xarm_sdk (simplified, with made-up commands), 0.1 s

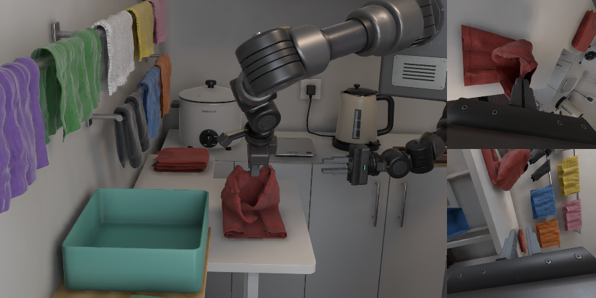R 300 -37 80, 83 56 0, 0 0 100, 20. L 401 260 143, 24 -47 -85, 39 -76 53, 2. Base. Camera -140 1589 645, 41 -86 -30, -90 -43 1
right.set_servo_cartesian([300.2, -37.3, 79.9, 89.9, -0.1, 124.4])
right.set_gripper_position(151)
left.set_servo_cartesian([400.7, 260.5, 143.0, 148.3, 0.0, 27.4])
left.set_gripper_position(17)
base.move(0.0, 0.0, 0.0)

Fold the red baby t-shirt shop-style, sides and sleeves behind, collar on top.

right.set_servo_cartesian([300.3, -37.4, 79.7, 89.9, -0.1, 124.3])
left.set_servo_cartesian([387.3, 286.8, 125.4, 144.7, 0.0, 27.4])
left.set_gripper_position(0)
